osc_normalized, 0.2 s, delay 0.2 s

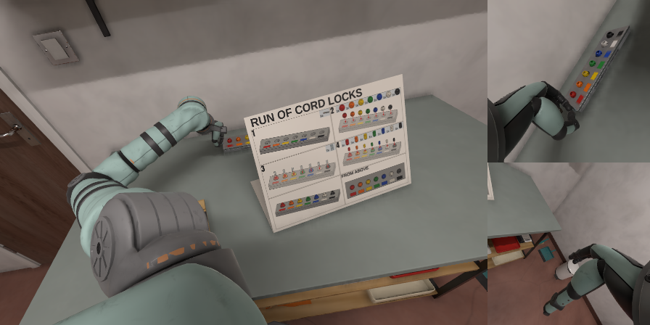R 428 -185 278, 0 0 -100, 100 0 0, 81, tips 13 -10 103, 18 89 104, 3 90 105. L 254 656 71, 0 -1 -100, -63 -78 1, 0, tips 15 -31 90, 16 -46 92, 5 -36 58. Base. Head 62 39. Camera 106 77 516, 26 68 -68, 88 -46 -13

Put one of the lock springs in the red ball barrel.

[0.000, 0.000, 0.000, 0.000, 0.000, 0.000, -1.00, 0.000, 0.000, 0.000, 0.000, 0.000, 0.000, 0.000, 0.000, 0.000, 0.096, 0.136, -0.005, -0.001, -0.001, 0.028, 1.00, 0.000, 0.000, 0.000, 0.000, 0.000, 0.000, 0.000, 0.000, 0.000, 0.000, 0.000, 0.000, 0.000, 0.000]
